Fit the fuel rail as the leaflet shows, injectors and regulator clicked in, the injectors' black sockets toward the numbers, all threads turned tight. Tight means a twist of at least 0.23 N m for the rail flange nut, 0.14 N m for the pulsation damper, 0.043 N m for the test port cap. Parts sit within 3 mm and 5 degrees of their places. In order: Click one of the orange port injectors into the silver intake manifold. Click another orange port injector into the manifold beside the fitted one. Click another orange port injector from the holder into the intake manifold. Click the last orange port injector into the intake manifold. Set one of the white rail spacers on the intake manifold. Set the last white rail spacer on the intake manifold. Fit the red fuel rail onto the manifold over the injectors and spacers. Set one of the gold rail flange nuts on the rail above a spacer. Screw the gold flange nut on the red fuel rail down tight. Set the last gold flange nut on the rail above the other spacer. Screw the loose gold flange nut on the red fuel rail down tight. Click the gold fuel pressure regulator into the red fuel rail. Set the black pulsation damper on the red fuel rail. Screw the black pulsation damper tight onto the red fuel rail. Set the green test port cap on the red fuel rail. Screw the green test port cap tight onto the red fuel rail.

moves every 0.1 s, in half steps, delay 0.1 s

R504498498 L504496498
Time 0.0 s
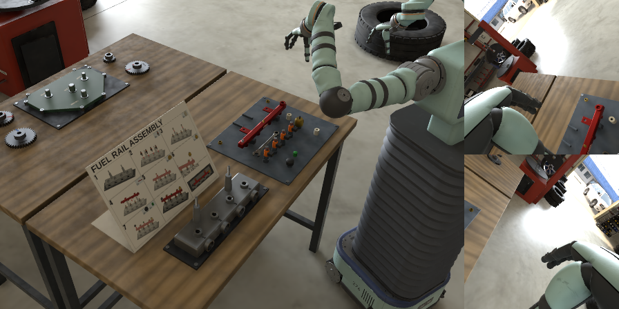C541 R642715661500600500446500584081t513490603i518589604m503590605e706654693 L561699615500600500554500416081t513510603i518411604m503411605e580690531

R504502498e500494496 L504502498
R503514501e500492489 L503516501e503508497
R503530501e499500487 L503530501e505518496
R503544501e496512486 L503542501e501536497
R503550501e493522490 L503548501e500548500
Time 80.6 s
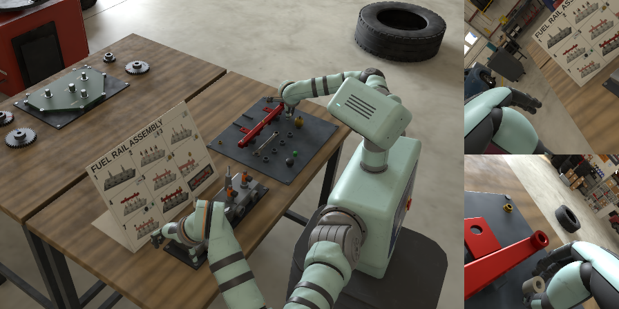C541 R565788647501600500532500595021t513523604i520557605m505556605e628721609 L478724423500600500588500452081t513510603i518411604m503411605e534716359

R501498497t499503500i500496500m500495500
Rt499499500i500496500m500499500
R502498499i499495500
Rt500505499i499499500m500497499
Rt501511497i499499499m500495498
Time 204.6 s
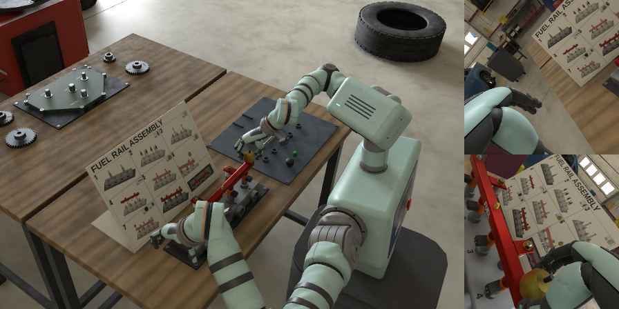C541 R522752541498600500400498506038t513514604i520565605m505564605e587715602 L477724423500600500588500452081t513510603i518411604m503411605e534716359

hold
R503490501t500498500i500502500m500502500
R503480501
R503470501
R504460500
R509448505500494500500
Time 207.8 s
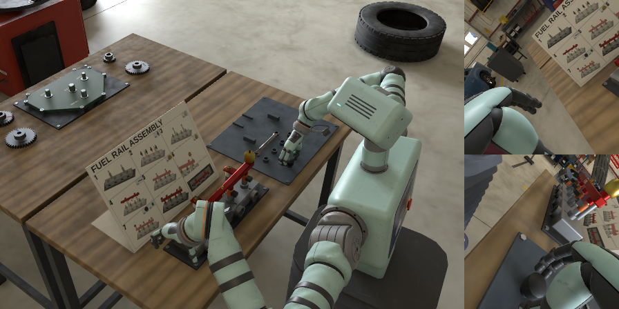C541 R561786575500600500425500434041t513512604i520566605m505566605e643717606 L477724423500600500588500452081t513510603i518411604m503411605e534716359

Ri500495500m500495500
Rt500504500i500495500m500495500
Rt500504500i500495500m500495500
Ri500495500m500495500
Rt500499500i500497500m500495500
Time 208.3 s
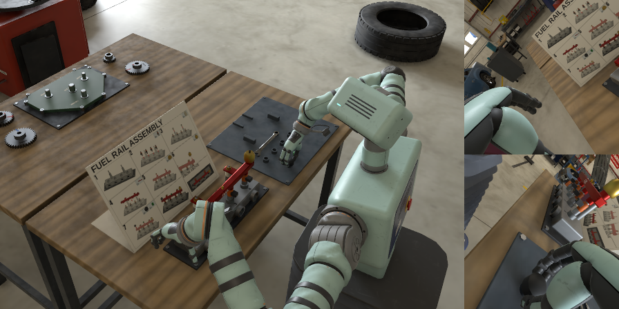C541 R561786575500600500425500434026t513519604i520558605m505558605e643717606 L477724423500600500588500452081t513510603i518411604m503411605e534716359

Rt500503499i500499499m500499499
Rt501510498i499497499m500498498
Rt501515497i499495499m500496498
Rm500495498
Ri499493498m500493498
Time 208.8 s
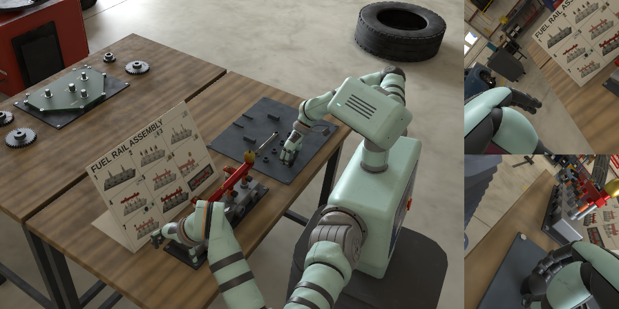C541 R561786575500600500425500434024t513521604i520558605m505557605e643717606 L477724423500600500588500452081t513510603i518411604m503411605e534716359

Ri499492498
hold
Rt501513497
R502492499
R502482499
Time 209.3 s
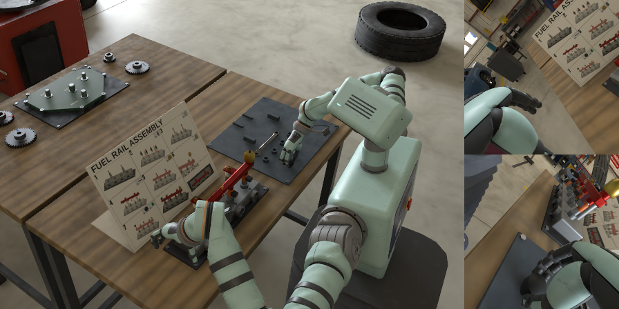C541 R561786575500600500425500434023t513521604i520557605m505557605e643717606 L477724423500600500588500452081t513510603i518411604m503411605e534716359

R500470491
R495462474
R486460454
R479460437
R471460423498500501500
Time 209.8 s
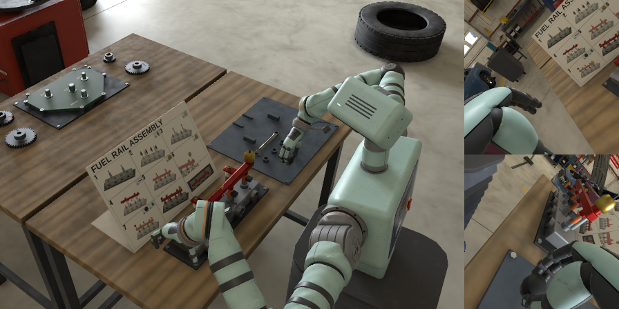C541 R559778568500600500425500434023t513521604i520557605m505557605e642714606 L478724423500600500588500452081t513510603i518411604m503411605e534716359

R463458416
R458460414
R455462413
R453462411
R450462415
